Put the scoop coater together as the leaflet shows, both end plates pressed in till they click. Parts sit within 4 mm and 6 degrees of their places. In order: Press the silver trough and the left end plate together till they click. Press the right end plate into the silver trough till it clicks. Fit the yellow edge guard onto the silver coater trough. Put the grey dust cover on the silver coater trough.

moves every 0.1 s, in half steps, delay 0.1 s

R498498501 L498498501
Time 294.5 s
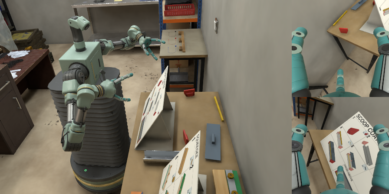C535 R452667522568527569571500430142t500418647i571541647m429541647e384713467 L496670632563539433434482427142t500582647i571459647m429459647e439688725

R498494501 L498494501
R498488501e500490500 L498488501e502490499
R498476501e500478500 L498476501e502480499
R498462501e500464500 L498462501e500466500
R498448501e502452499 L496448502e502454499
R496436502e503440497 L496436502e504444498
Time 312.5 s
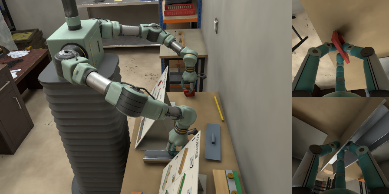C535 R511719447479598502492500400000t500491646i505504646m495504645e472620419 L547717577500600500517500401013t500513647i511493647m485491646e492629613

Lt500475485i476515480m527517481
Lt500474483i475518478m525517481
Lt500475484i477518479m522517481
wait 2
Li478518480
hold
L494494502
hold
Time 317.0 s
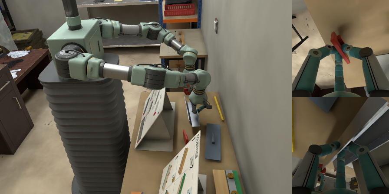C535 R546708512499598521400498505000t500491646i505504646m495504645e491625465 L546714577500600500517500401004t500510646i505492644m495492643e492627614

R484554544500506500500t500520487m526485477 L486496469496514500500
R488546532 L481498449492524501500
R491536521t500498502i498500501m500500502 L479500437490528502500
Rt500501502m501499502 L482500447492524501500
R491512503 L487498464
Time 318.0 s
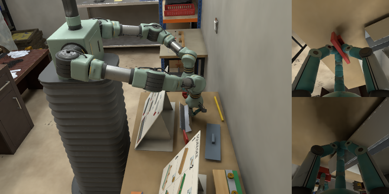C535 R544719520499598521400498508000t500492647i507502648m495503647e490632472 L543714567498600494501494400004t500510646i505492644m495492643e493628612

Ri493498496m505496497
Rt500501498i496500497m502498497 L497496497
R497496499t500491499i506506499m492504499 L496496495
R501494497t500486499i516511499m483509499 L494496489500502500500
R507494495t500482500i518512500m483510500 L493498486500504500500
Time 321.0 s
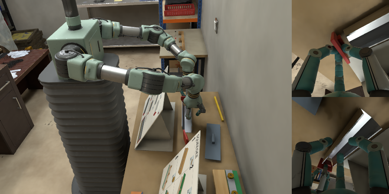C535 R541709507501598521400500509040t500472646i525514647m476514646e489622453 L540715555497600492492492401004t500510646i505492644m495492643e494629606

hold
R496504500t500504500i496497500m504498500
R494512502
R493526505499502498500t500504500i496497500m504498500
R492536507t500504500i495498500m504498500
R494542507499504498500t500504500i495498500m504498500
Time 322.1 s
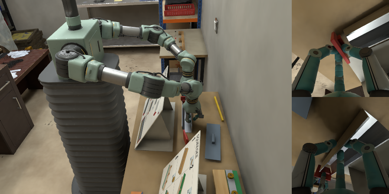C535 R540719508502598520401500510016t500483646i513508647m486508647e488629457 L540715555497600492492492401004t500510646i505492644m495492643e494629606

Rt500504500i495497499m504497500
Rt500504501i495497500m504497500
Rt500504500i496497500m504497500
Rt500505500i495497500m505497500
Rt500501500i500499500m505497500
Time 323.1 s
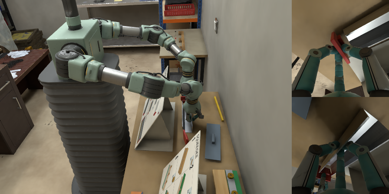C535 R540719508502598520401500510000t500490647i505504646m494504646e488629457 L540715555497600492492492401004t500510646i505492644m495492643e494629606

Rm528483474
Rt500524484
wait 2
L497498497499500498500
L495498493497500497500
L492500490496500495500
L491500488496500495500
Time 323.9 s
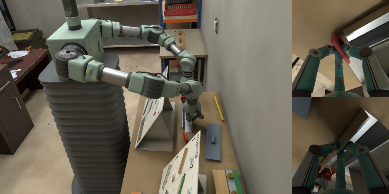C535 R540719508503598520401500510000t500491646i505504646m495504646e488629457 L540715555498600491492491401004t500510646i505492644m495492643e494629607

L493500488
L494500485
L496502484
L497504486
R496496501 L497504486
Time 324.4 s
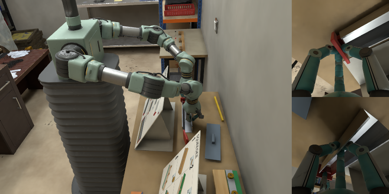C535 R540719508503598520401500510000t500491646i505504646m495504646e488629457 L539716552500599490492490401004t500510646i505492644m495492643e494630606

R495496504 L497502486
R497496510 L496500484
R497496514 L496496482
R497496520 L494496479
R496496525 L495496474
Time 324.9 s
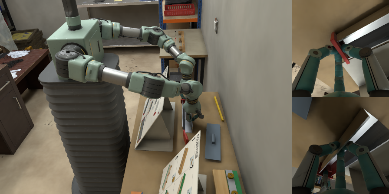C535 R540719508503598520401500511000t500491646i505504646m495504646e489629458 L539717551500600491492491401004t500509646i505491644m495491643e494631604

R495494527 L494496472i478519480
R496494529 L493496470
Rm527483475
R493496526 L494494477
R489496517 L495494487
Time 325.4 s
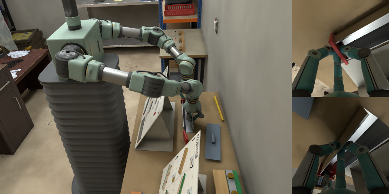C535 R541719509503598519401501512000t500491646i506503646m496504645e489629459 L539717550500600492493492401006t500506645i505488644m495488643e495631602

R488496509 L496494495i478523479
R489496500 L496494501
R490496495 L498494507496502500500
hold
hold
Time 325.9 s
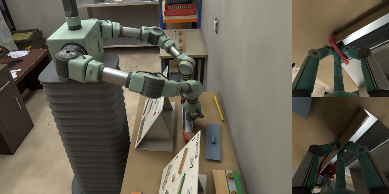C535 R540719509503598520401500511000t500491646i505503646m495504646e489629457 L539717550500600491492491401005t500507645i505489644m495489643e494631603

R495496498 L496496501
L496496501
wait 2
R497496497 L497496503
R496496495 L498496505
Lt500476484
R496496495
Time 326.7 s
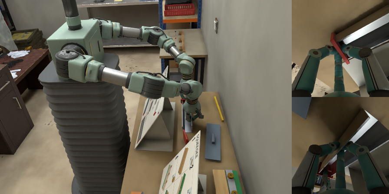C535 R540719508502598521401500510000t500491646i505504646m495504646e488629457 L539717551500599490492490401004t500510646i505491644m495491643e494631604

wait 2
Rt500513493i484490489m516491489
R497498497t500499500i499500500m501500500 L497496503
Rt500499500i501501500m499500500 L496496501
R497496499t500498499i502501499m498501499
R497490499t500497499i503501499m498501499
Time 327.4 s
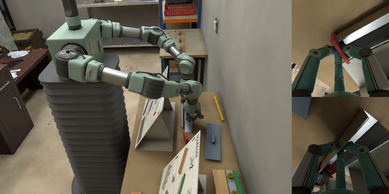C535 R540719508503598521401500510003t500488647i506505647m492505647e488629456 L539717551500599490492490401004t500510646i505491644m495491643e494631604

R496480500t500492500i508504500m493504500
R494466496t500484500i517508500m484509499
R491454486497498499500t500481500i520510500m481510500
R486446467496494500500t500487500i515508500
R477444444492492501500
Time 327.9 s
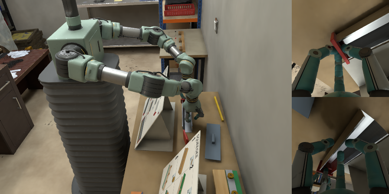C535 R540714507503598520401501510040t500470646i523514646m476514646e489625453 L539717551500599490492490401004t500510646i505491644m495491643e494631604

R468452418487486500500
R461466399483482500500 L497496497
R454482387481480501500
R452494381479480501500
R456502388479480501500
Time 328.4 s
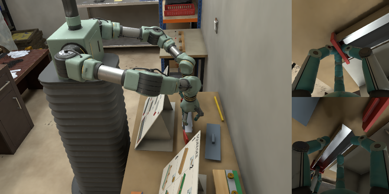C535 R534708493502599512400501501050t500467646i529517646m471516646e486617443 L539717551500599490492490401004t500510646i505491644m495491643e494631604

R461506401481482501500
R468506426485486501500
R477504449490490502500
R485502471
hold
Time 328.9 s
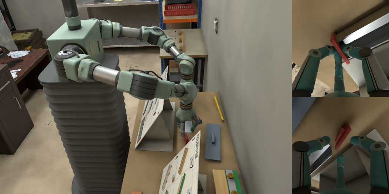C535 R528709474500600501400500490050t500467646i529517646m471517646e482614433 L539717551500599490492490401004t500510646i505491644m495491643e494631604

hold
hold
hold
R496502501t500504500i497498500m503498500
R496508501m504498500
R496518501t500504500i497498500
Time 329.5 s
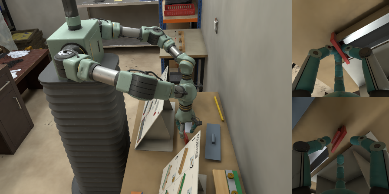C535 R527710473500600500401500489045t500470646i527516646m473515646e481614432 L539717551500599490492490401004t500510646i505491644m495491643e494631604

R499524503t500504500i497498500m504498500
R499530503499498498500t500504500i497498500m504498500
R499530503t500504500i497498500m504498500
R499524503t500504500i497498500m504498500
R499516503t500504500i497498500m504498500
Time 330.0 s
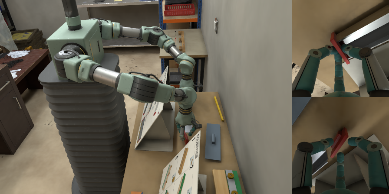C535 R527715473500600500401500488034t500476646i523513646m479512646e482618434 L539717551500599490492490401004t500510646i505491644m495491643e494631604

R497508503t500504500i497498500m504498500
Rt500504500i497498500m504498500
Rt500504500i497498500m504498500
Rt500504500i496498500m504497500
Rt500504500m504497500
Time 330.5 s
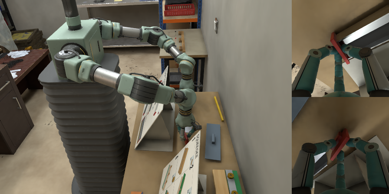C535 R527717473500600500401500488022t500482646i518510646m485509646e482619434 L539717551500599490492490401004t500510646i505491644m495491643e494631604

Rt500504500i496498500m504497500
Rt500504500i496498500m504498500
Rt500504500m504498500
Rt500499500i496498500m500500499
Rm499500499
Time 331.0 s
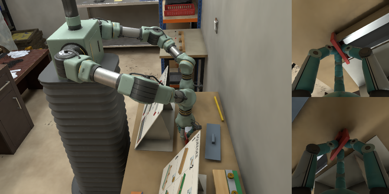C535 R527717473500600500401500488013t500486647i514508647m488508647e482619434 L539717551500599490492490401004t500510646i505491644m495491643e494631604

R497498499i496497500
Ri496497500
Ri496497500
Ri495497500
Ri495496500
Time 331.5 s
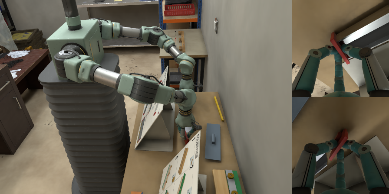C535 R527717473500600500401500488012t500484647i510506647m487508646e482619434 L539717551500599490492490401004t500510646i505491644m495491643e494631604

Ri496497499
Rt500510495i487492491m511494494
Rt500519490i477486481m522487485
Rt500525485i472482473m527484478
Ri474482476m523486481
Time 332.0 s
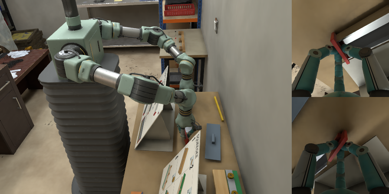C535 R527717473500600500401500488003t500486646i504505646m493505643e482619434 L539717551500599490492490401004t500510646i505491644m495491643e494631604

R497496503m523486481
Ri474482475
hold
hold
R498496501
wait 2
R498492501500498500500
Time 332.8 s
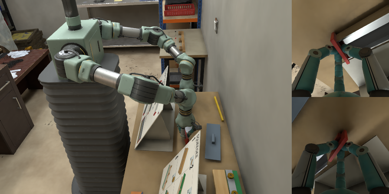C535 R527717473500600500401500488002t500486645i504505646m493505643e482619434 L539717551500599490492490401004t500510646i505491644m495491643e494631604

R496488501500496500500
R497484503500488500500
R497484503500480500500
R500486504500470500500
R500488504499462498500
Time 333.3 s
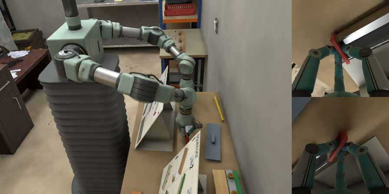C535 R528715473500600500402500480002t500486645i504505646m493505643e482617434 L539717551500599490492490401004t500510646i505491644m495491643e494631604

R500492504501454497500
R500494504501452497500
R500496506501450497500t500522487i473482474
R500496506501450497500
R500496506501450497500i474482475
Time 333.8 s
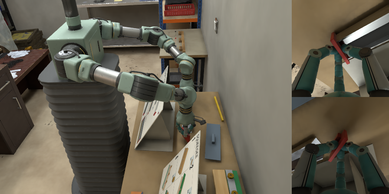C535 R528714474502600501411502454002t500486645i504505645m493505643e482616434 L539717551500599490492490401004t500510646i505491644m495491643e494631604

R500496506501450497500
R500496506502450499500
R500496506502448499500
R501498508501448497500
R502498510501450497500
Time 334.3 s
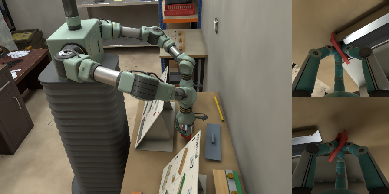C535 R529714476502600503435503424002t500486645i504505645m493505643e483616435 L539717551500599490492490401004t500510646i505491644m495491643e494631604

R505498513501450497500
R506496515499450498500
R506496517499450498500
R507496519501450497500
R508496521501452497500
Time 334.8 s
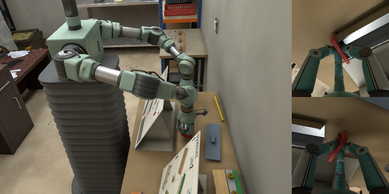C535 R530714478502600504463504407002t500486645i504505645m493505643e484616437 L539717551500599490492490401004t500510646i505491644m495491643e494631604

R508498521501454497500
R508500521501460497500
R506502521502468499500
R503502518500478500500
R500502513500486500500
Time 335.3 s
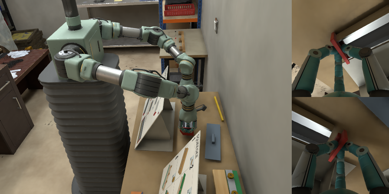C535 R532715482502600505488505401002t500486645i504505645m493505643e485617441 L539717551500599490492490401004t500510646i505491644m495491643e494631604

hold
hold
hold
hold
R500498506499500498500
R502500512
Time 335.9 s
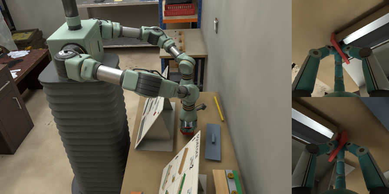C535 R533715483502600505491505401002t500486645i504505645m493505643e486617442 L539717551500599490492490401004t500510646i505491644m495491643e494631604

R504500516501500497500
R502500516
R501502515
R501506515
R500504513 L496496500
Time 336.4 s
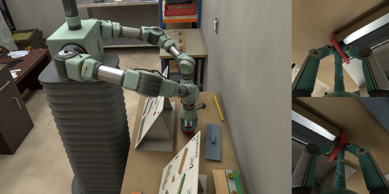C535 R534716486503600506491506401002t500486645i504505645m493505643e486619444 L539717551500599490492490401004t500510646i505491644m495491643e494631604

R499502515 L496496495
R500498517 L495496491
R499496520 L494494485
R500496523 L494494479
R499496526 L493494475
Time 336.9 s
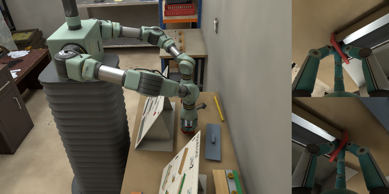C535 R534717487503600505491505401003t500488645i504507646m494507643e487619446 L539717550500600491492491401004t500508646i505490644m495490643e494631604

R500496528 L494496472
R497494527502500499500t500521487 L494496472t500478485
R497494527
R496494523
R497494514i473477474m523481481 L493496486
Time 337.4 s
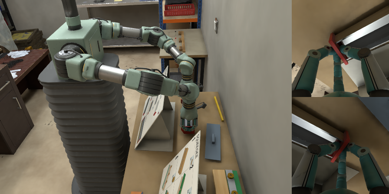C535 R534717488503600504490504401004t500492644i504510646m494510643e488620447 L539717550500600492493492401006t500506645i505488644m495488643e495631602

R495494504 L494496496
R495494498 L494496502
R495494491 L494496507
L496494506
L496494506
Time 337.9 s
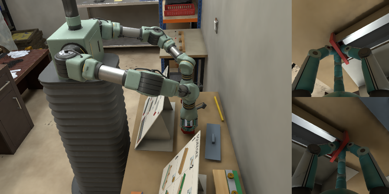C535 R534717487503600505491505401003t500489645i504507646m494507643e487619446 L539717550500600490492490401004t500508646i505490644m495490643e494631604

hold
Rt500522486 L497496503
hold
Lt500476484
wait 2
R496498500t500512494i485489489m512491492 Lt500487493i488510491m511510492
Rt500501500i499500500m501500500 Lt500499500i499500500m501500500
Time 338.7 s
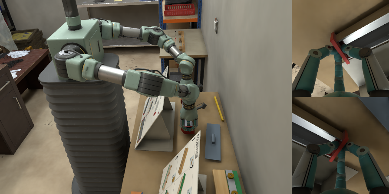C535 R534717487503600505491505401003t500488646i504506646m494506644e487619445 L539717550500599490492490401004t500510646i505491644m495491643e494631604

Rt500499500i501501500m499501500 Lt500501500i501499500m499499500
R496494501t500498499i502501499m498502499 L497492499t500502499i502498500m498498500
R496486501t500497499i503501499m497501499 L497484499t500503499i503499500m497498500
R498472501t500492500i510505500m492503501 L497472499500498500500t500509500i508497501m492497501
R497448499499500498500t500483500i520509500m484508502e500462494 L498460501500490500500t500518500i516494501m483494502
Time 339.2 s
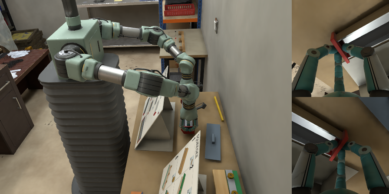C535 R534716487503600505491506401013t500482646i509509646m490509644e487618445 L539716550500599490492490401015t500516646i510489645m490488644e494630605

R496424495499500496500t500485501i519508501m483508503e500446487 L501454502501482502500t500517500i517494501m482494502
R495400491498500494500e495426476 L503456503501472502500t500511500i513496501m487496502
R493380488497500492500m493502501e490414474 L505464502503462501500m493499501
R494366485499502492500 L507474502503454501500
R494358483498502490500 L509480501503450503500i502500500
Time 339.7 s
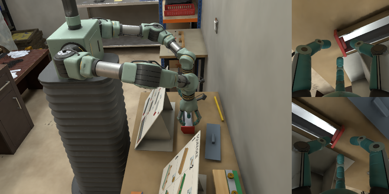C535 R534700486506600504491505401048t500467647i527517647m473516646e486608441 L540709551501600491507490401048t500533646i527483646m473484647e495626606

R493356481498502490500i501500500 L509484501501448504500
R493354481498500488500 L511484500503448503500
R488358479495502487500 L510484503503446501500
R482364475494502485500 L509484501503446501500
R471374462495502481500 L511484502503446501500
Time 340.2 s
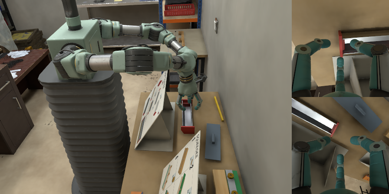C535 R533671481515599502490504401049t500467647i528517647m472516646e478585433 L543706551502600493544493411049t500533647i528483646m472484647e495625605

R458384450494502477500 L511486500503448503500
R442396436494504472500 L511486500503448503500
R432406427493504470500 L508486499503448503500
R430420428493504470500 L509484501503448501500
R436434436492502473500 L510484503503448501500
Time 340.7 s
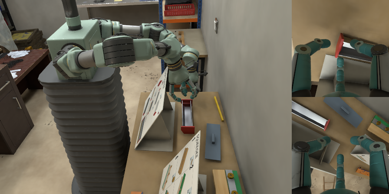C535 R524651469533594498488502401049t500467647i528517647m472516646e462573418 L545704551502600496572496431049t500533647i528483646m472484647e496624602

R450452452494502479500e440492448 L510486503501448502500
R465466468495502487500e460504461 L510486503501446504500
R481480484497502492500 L511488502501446504500
L511488502503446503500
R496494500 L512486504503448501500
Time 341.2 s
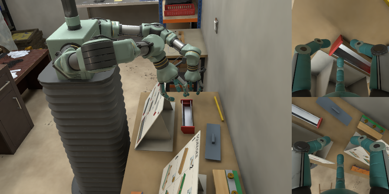C535 R518645463542591495488500401049t500467647i528517647m472516646e453572411 L547702551501600498590498457049t500533647i528483646m472484647e496624600

L510484503503448501500
L508486504503452501500
L505488502503456501500
L505490502503466501500
L503492503501476502500
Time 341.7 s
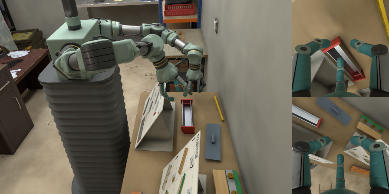C535 R517644462542591495487500401049t500467647i528517647m472516646e453572410 L550700551501600500600499491049t500533647i528483646m472484647e497623596

hold
hold
hold
hold
hold
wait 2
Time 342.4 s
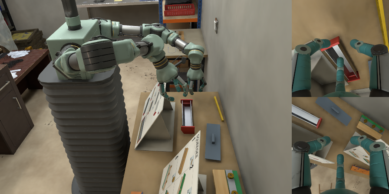C535 R517644462542591495487500401049t500467647i528517647m472516646e453572410 L550699552500600500600500497049t500533647i528483646m472484647e497623596

L497498503
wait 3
L496496506 B500500499
L495496510500498500500 B500500498
L495496515 B500499496
L496498517500496500500 B500499495
L494498519 B500499493
L494498524500496500500 B500499492
